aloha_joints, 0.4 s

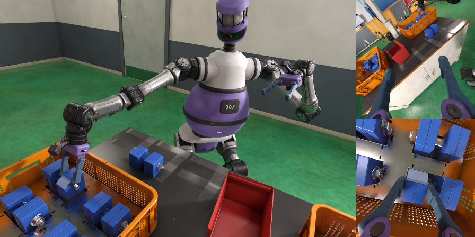R joints 60 57 -22 43 -138 84 16, 538 -749 100, 24 -24 -94, -72 -70 -1, 47. L joints 48 30 -20 135 -102 83 -3, 397 71 303, 34 -82 -46, -94 -30 -17, 100. Torso joints 78. Camera 1124 -555 622, -85 23 -48, 23 97 6
[0.837, 0.529, -0.348, 2.348, -1.788, 1.451, -0.061, 1.00, 1.040, 0.991, -0.381, 0.746, -2.410, 1.474, 0.285, 0.47, 0.078]

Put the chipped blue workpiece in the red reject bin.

[0.834, 0.531, -0.346, 2.350, -1.787, 1.450, -0.062, 1.00, 1.184, 1.031, -0.418, 0.846, -2.423, 1.659, 0.297, 0.37, 0.078]
